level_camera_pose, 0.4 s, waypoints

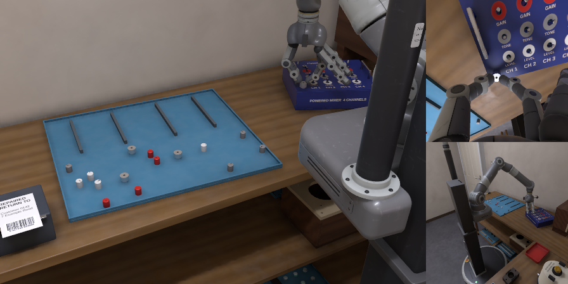R 277 644 1347, 4 100 -1, 96 -5 -26, 8, tips 0 -18 176, 30 125 156, 0 14 177, -30 124 158. Base. Camera 1549, 0 55 84, 100 0 0
R569661587504600499596495474008t500500500i500500500m500500500r500500500 B500500500

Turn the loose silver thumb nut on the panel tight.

R569661587503600497570495429008t500502500m500501502r500501499
